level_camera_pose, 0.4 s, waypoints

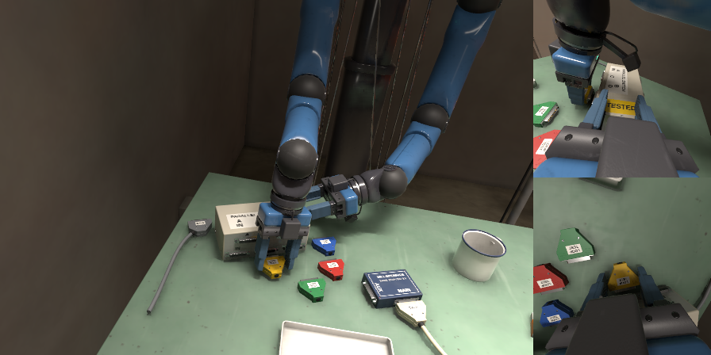R 69 553 592, -9 98 -18, -95 -14 -28, 55. L 117 493 706, -94 23 -24, -24 0 97, 50. Camera 584, 5 51 86, 100 -10 0
R517638398491598482405486472055 L529623427406523476476500597050

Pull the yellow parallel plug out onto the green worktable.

R517639397492598482405487472042 L529628427407528476475500597050
